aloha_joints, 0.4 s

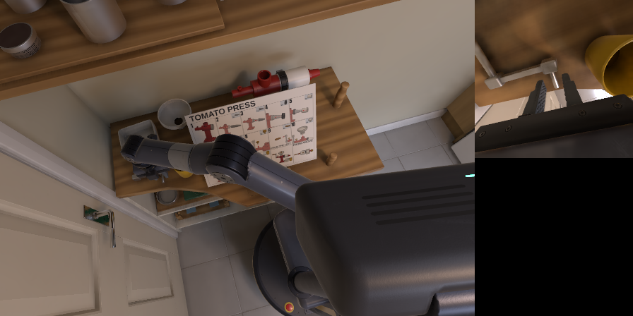R joints -57 66 42 0 72 -121, 408 528 39, 0 0 -100, -5 -100 0, 30. Torso joints 570. Base. Camera -21 281 974, 41 -4 -91, -25 -97 -7
[-0.987, 1.159, 0.734, 0.001, 1.249, -2.108, 0.27, 0.570, 0.000, 0.000, 0.000]

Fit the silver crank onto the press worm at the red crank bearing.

[-0.986, 1.188, 0.751, 0.004, 1.197, -2.111, 0.27, 0.570, 0.000, 0.000, 0.000]
